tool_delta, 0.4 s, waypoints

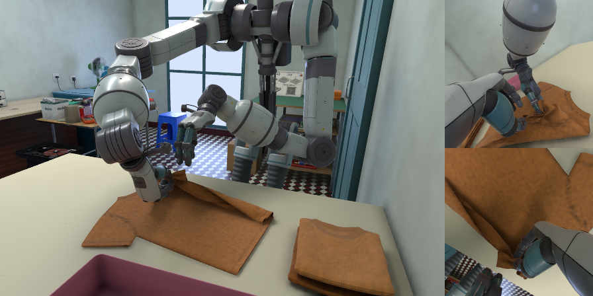R -153 369 816, 28 24 93, -8 97 -22, 0, tips 22 51 152, 30 70 154, 6 69 153. L -101 312 839, -10 91 -40, 23 41 88, 26, tips 21 -35 153, 30 -82 155, 6 -81 154. Base. Camera 1245, 1 31 95, 100 -3 0

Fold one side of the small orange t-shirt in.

Rt501511496i499491497m500498499 L501501515500500500499t500500500i500501499m500500500 B500500500
